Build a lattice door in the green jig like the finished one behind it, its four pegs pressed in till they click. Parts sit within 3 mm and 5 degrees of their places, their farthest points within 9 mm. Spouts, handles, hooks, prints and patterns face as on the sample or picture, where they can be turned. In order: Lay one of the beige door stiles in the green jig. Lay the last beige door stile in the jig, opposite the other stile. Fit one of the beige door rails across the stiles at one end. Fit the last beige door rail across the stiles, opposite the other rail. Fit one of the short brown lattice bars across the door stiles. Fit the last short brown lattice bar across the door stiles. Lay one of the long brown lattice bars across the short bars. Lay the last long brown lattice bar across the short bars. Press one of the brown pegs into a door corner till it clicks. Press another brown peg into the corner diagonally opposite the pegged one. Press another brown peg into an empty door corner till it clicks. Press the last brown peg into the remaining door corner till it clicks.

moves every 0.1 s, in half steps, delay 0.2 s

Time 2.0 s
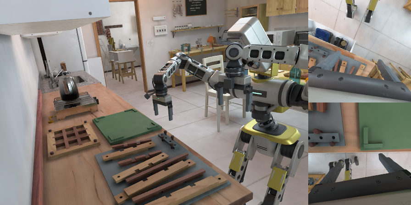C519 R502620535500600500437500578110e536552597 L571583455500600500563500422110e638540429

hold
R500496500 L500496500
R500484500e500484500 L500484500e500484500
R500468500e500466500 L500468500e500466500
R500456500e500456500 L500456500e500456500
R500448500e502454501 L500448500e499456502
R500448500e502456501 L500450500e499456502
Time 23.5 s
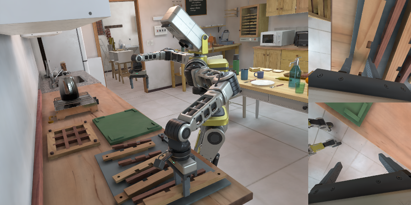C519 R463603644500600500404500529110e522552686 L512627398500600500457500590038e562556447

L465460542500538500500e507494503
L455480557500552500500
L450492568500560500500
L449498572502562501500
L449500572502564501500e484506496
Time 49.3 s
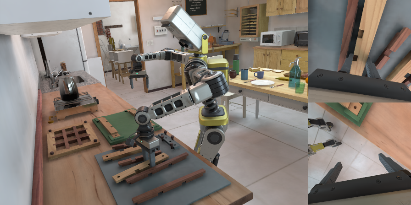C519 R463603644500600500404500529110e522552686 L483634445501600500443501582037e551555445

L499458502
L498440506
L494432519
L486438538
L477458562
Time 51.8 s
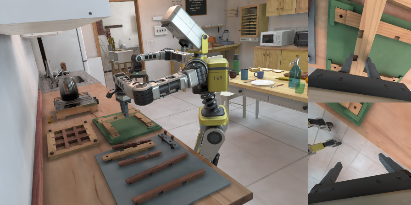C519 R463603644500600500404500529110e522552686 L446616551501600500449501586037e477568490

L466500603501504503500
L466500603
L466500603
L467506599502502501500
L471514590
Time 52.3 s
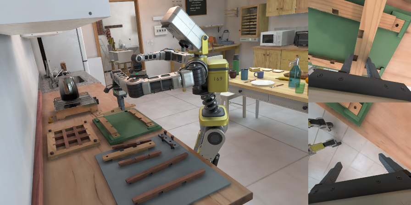C519 R463603644500600500404500529110e522552686 L437616579501600500451501587037e471567520

L479530565501502503500
L485540541
L490536518
L495522507
L499510502
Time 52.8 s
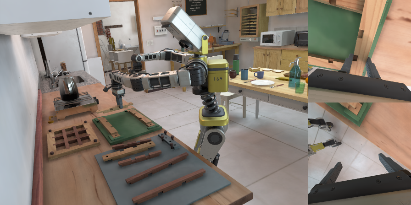C519 R463603644500600500404500529110e522552686 L431623597501600500452500588037e474568540

hold
hold
L499500497
hold
hold
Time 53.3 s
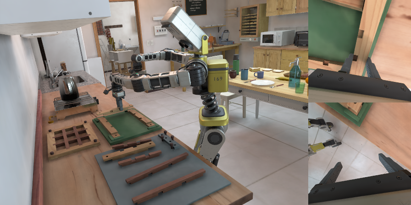C519 R463603644500600500404500529110e522552686 L431625598500600500452500588037e474569540

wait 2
L503504499498502499500
L503508499
L503508499
L500508500
L500510500
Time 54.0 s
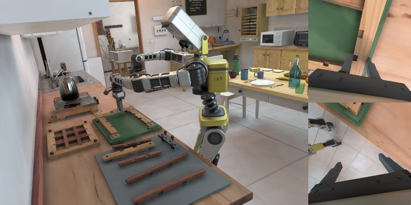C519 R463603644500600500404500529110e522552686 L431626597501600500453501588037e474570540

L500510500
L500510500
L500508500
L500508500
L500510500
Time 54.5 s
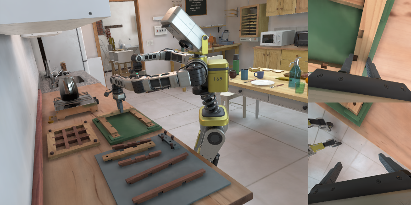C519 R463603644500600500404500529110e522552686 L431629597501600500453501588037e475571540

L500510500
L500510500
L500510500
L502508501
hold
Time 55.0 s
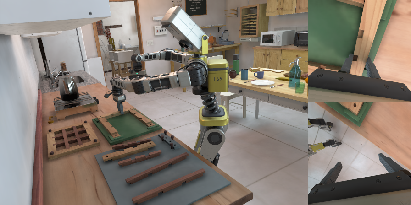C519 R463603644500600500404500529110e522552686 L431632597501600500453501588037e475572541

hold
L500500500
L500500500500500500514
hold
hold
hold
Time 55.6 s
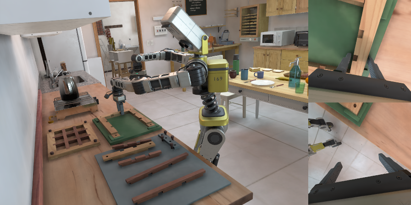C519 R464603644500600500404500529110e522552686 L431632597501600500453501588051e475572541

L500498500
L500492500
L500480500
L501460498
L501444492500500500503
L506440476
L511448459
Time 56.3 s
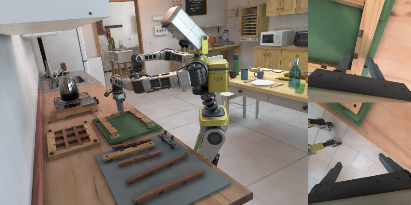C519 R463603644500600500404500529110e522552686 L431627597501600500453501588051e474570540

L516466435
L523484414500502500500
L525496402
L526500400501502498500
L526502400
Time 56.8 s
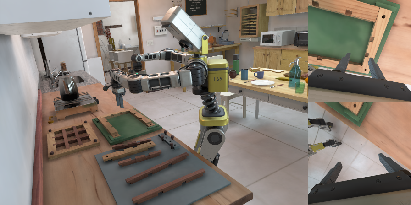C519 R463603644500600500404500529110e522552686 L435615581500600500454500589054e471567515

L525502398499502497500
L525502398498502499500
L527502399500502500500
L527502399500504500500
L526500400
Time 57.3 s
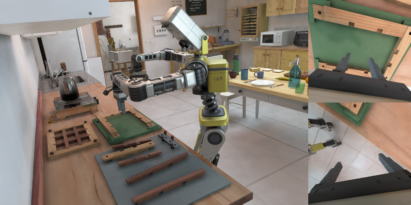C519 R463603644500600500404500529110e522552686 L442616553500600500455500589054e478568488

L526500400
L524500400499502497500
L524500400
L526500400500502500500
L526500400500502500500
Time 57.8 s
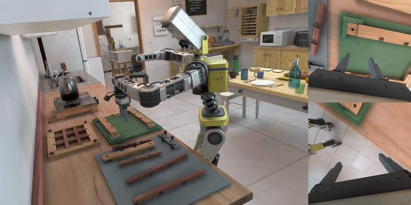C519 R464603644500600500404500529110e522552686 L449616525500600500457500590054e494567466

L525500398
L524502400500502500500
L526502400
L526500400498502499500
L523498403498502499500
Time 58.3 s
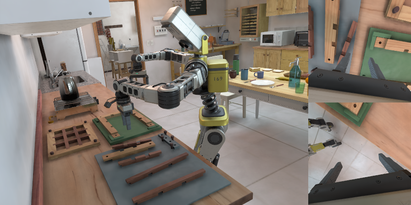C519 R463603644500600500404500529110e522552686 L456616501500600500458500591054e511565454

L521500418500502500500
L516500435500502500500
L510502461
L506504481
hold
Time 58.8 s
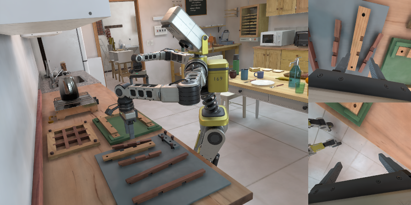C519 R464603644500600500404500529110e522552686 L462616476500600500460500592054e529560447

hold
L498500499
hold
hold
hold
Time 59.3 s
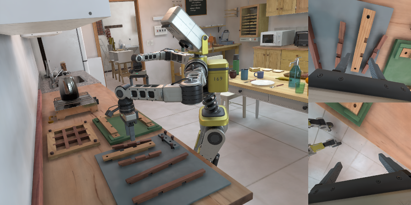C519 R463603644500600500404500529110e522552686 L462616474500600500460500592054e529560447

L493504497
L485510494
L485524494
L486538496
L493548497
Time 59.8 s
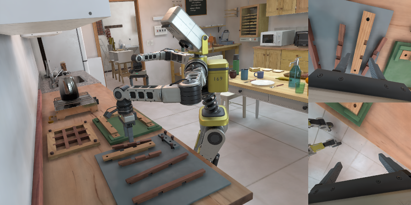C519 R463603644500600500404500529110e522552686 L460619473500600500460500592054e527561447

L496552498
L498550499
L500544500
L502528501
L500514500
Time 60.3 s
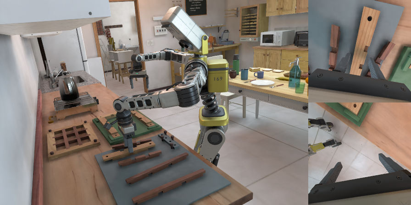C519 R463603644500600500404500529110e522552686 L459631473500600500460500592054e525562448

L500506500
hold
hold
L500500500500500500460
L500500500500500500460
L500500500500500500460
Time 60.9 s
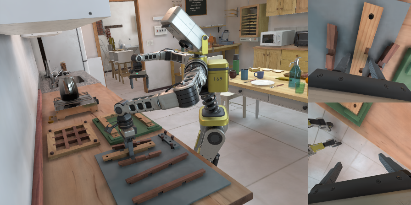C519 R463603644500600500404500529110e522552686 L459634473500600500460500592054e525563448

L500500500500500500490
L500500500500500500490
L500500500500500500490
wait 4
L500490500
L500478500
L500458500
L500440504
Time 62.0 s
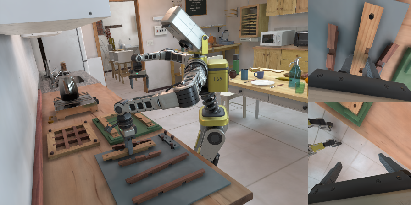C519 R463603644500600500404500529110e522552686 L459632473500600500460500592037e525563448

L500432520
L501438539501498498500
L499458565500496500500
L499478586500496500500e458504513
L501492602500496500500e447506519
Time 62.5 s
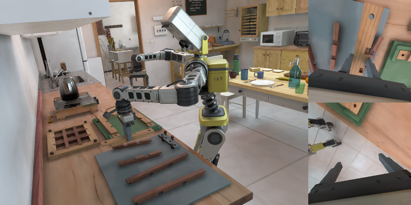C519 R464603644500600500404500529110e522552686 L459617481500600500459500591037e523562448

L501498607500494500500e440510525
L500502608500494500500e436512530
L499502608500496500500
L501506602500496500500
L501516591502494501500
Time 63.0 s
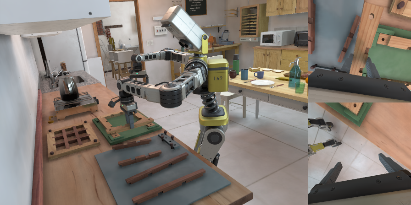C519 R464603644500600500404500529110e522552686 L459616510500600499455501589037e506565456

L500530567
L500540541
L500534520
L501522507
hold
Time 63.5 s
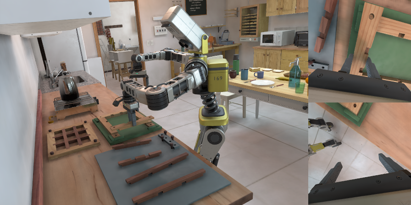C519 R463603644500600500404500529110e522552686 L459623526500600500453500588037e496569464

L500502500
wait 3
L500502500
L500506500500498500500
L500510500
L500510500
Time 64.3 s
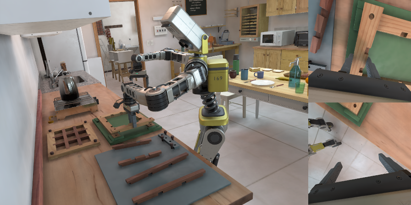C519 R463603644500600500404500529110e522552686 L459625526500600500452500588037e496570464

L500510500
L500512500
L500512500
L500510500
L500510500
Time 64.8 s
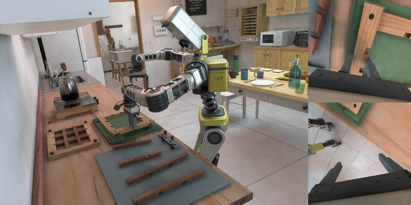C519 R463603644500600500404500529110e522552686 L459628526500600500452500588037e497571464

L500510500
L500510500
L500510500
L500508500
L500504500
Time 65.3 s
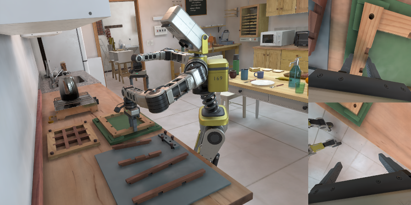C519 R463603644500600500404500529110e522552686 L459631526500600500452500588037e497572464

L500504500500500500500
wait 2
R497500497500498500460 L500502500
R494500493497496501460 L500500500500500500515
R485500483495492502460
R476500470493486506460 L500498500
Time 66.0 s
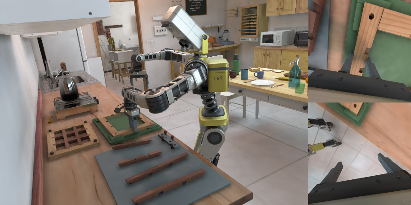C519 R463603644500600500404500528090e522552686 L459631526500600500452500588037e497572464

R466500458490480509460 L500492500
R460500451489478511460 L501480498
R456500449488476512500 L502460496
R454500448488474514500 L501444492500500500481
R455498447488476514500 L503440477500502500500
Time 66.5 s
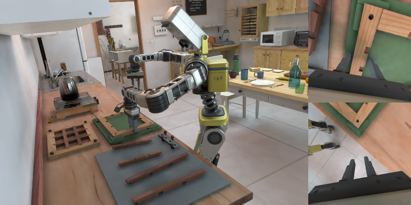C519 R455603633494599491401495512000e515554681 L460628526500600500452500588052e497571464

R455500447489476515500e475502472 L507448457
R455498447489476515500 L509468432501504498500
R457498447489476517500 L513486412501506498500
R457502447490476518500 L515496400500506500500
R455506447492476518500 L517500397498506499500
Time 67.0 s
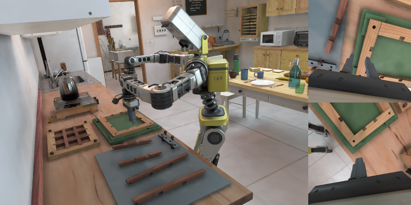C519 R444603620485597479402483492000e510555675 L461616517500600500453500589033e503566458

R455516447492476518500 L519502397498506499500
R457528447492478518500 L518500399500506500500
R456536449492478518500 L521500398500506500500
R456542449492478520500 L521500398500506500500
R460544451494480519500 L523500399500506500500
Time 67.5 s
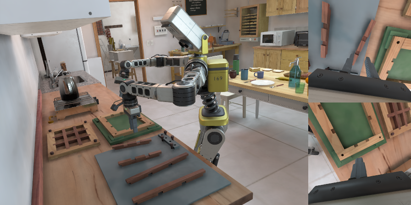C519 R430607604475591466411464471000e502563664 L466616486500600500459500591033e529560447

R464542457495484517500e488526467 L521500403500506500500e557490493
R474542470496488514500 L519500417
R484544482498492510500 L516500435498504499500
R492542492 L511502459
R497534497 L504502480
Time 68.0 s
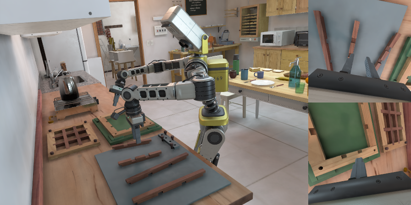C519 R421619593468584457423450460000e499571656 L472616461500600501463499593033e542557445

R498524499 L503502493
R500512500
hold
hold
hold
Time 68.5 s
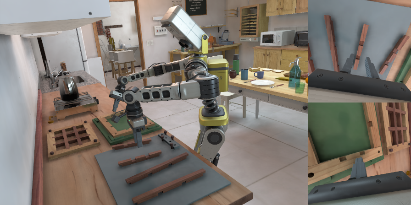C519 R420625593467584457424449459000e500574655 L473616457501600500464500593033e544556445

R500500500
R500502500
R502506501
R502512501
R501514503
R501516503
R503522503
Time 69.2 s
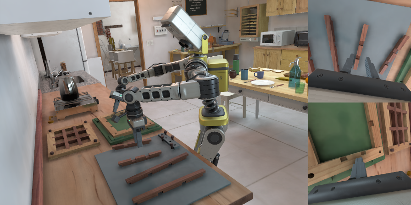C519 R421626593467584456424449459000e500575655 L473616457500600500464500593033e544556445

R503528503
R505534504
R505540504
R507544505 L496502500
R507548505 L496502500500500500500
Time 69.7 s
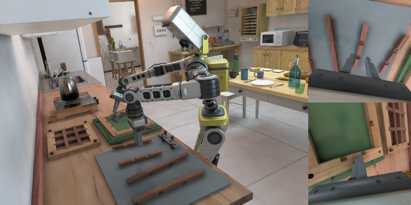C519 R421627593465582455426447460000e500576656 L473616457500600500464500593033e544556445

R507550505
hold
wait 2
R508554506
hold
R508556506
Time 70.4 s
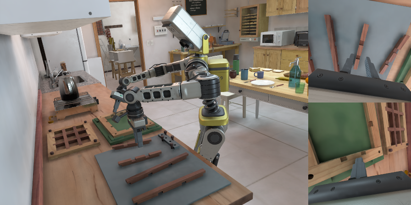C519 R421627593464582455426445460000e501576657 L473616457500600500464500593033e544556445

hold
hold
hold
R508558506
L490502502
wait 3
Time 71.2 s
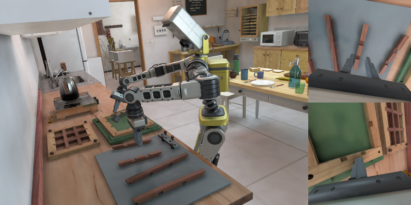C519 R421627593463581455427445460000e501577657 L473616457500600500464500593033e543556445

L493506501
L491512501
L491526501501502498500
L494540500
L496552500
L495556502
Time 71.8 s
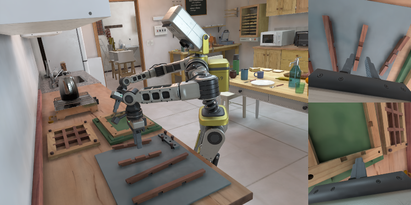C519 R421627593463581455427445460000e501577657 L472620457500600500465500594033e542557445

L495554502
L496546500
L496530500
L496516500
hold
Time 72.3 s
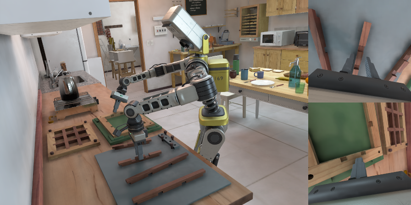C519 R421627593463581455427445460000e501577657 L472632457500600500465500594033e540557445

L495504502
L495502502500500500466
hold
hold
hold
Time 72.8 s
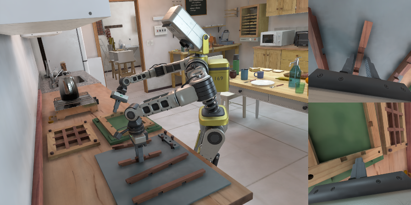C519 R421627593463581455427445460000e501577657 L472634457500600500465500594026e539557445

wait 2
L496494500
L496484500
L495462502
L494444504
L489438515
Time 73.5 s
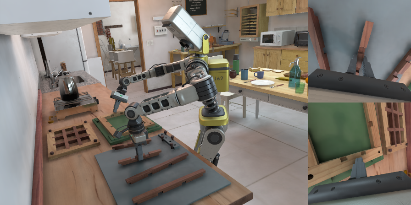C519 R421627593463581455427445460000e501577657 L472631457500600500465500594016e540556445

L484442532501498498500
L476458557
L470478578498498499500
L464492591498496499500
L461500599501496498500
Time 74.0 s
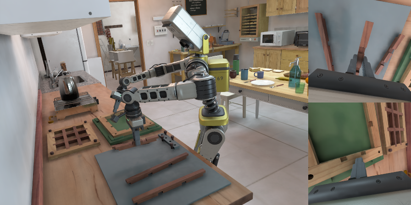C519 R421627593463581455427445460000e501577657 L469616466500600500464500593016e536558446

L460504600501496498500
L462504601500496500500
L462502601e421516528
L462502601500498500500e420512536
L460502600500496500500e419514544
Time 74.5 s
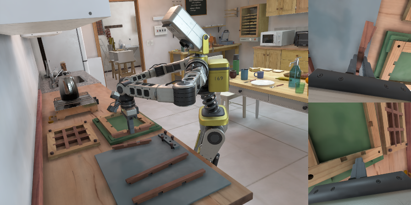C519 R421627593463581455427445460000e501577657 L461616493500600500461500592016e515563451

L463504599500496500500e420514551
L461504599500496500500
L460504600
L462504601503496499500
L463504599
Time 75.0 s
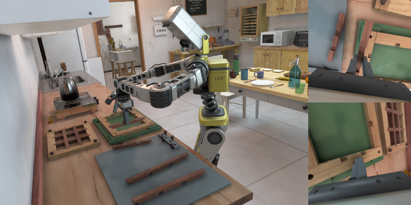C519 R421627593463581455427445460000e501577657 L451615520500600499458500591016e494567466

L460502600500496500500
L460502600
L462504601500498500500
L464506598500496500500
L464512591
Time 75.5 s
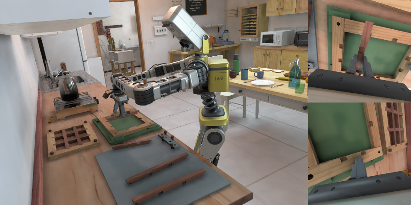C519 R421627593463581455427445460000e501577657 L442615548500600500455500589016e478569489

L468520582502498501500
L475534561502498501500
L482546538
L489540517
L493524506500500500500
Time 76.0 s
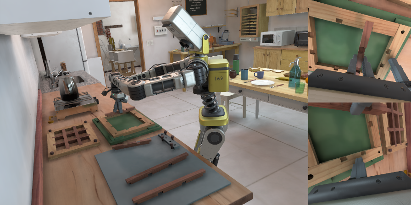C519 R421627593463581455427445460000e501577657 L436620569500600500453500588016e473571508

L495512502
hold
hold
hold
hold
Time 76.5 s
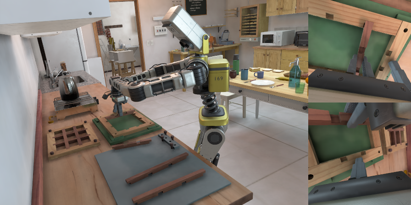C519 R421627593463581455427445460000e501577657 L435624570500600500453500588016e473572509

hold
hold
L496506500
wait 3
L496506500
L496510500
L496514500499498497500
L496516500
L496516500
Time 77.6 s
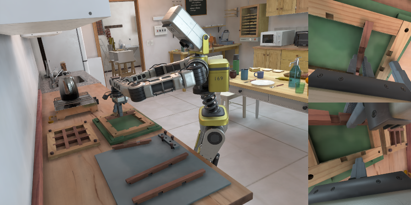C519 R421627593463581455427445460000e501577657 L435626570500600500452500588016e473573509

L496514500
L496514500
L496516500
L496516500
L496518500
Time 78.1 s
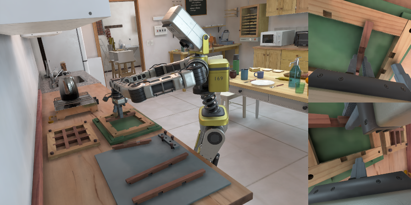C519 R421627593463581455427445460000e501577657 L435628570500600500452500588016e473574509

L496518500
L496518500
L496518498
R508560506 L496518498
L499518497
